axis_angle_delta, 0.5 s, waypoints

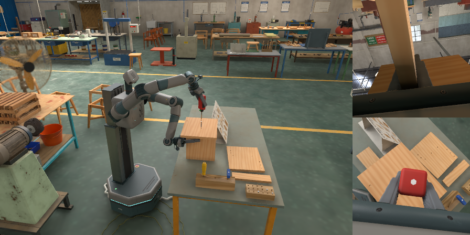R 755 -46 506, 29 41 -87, 82 -58 0, 42. L 732 -61 194, 96 24 17, -24 97 -1, 18. Base. Camera 1262 -1685 1220, -37 82 -44, 92 40 -1

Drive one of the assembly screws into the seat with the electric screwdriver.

right position: -0.1 -0.1 -0.8; gripper: 3.2
left position: 0.0 0.0 0.5; rotation: -0.02 -1.00 0.05 1.3; gripper: 0.0
base: 0.0 0.0 0.0
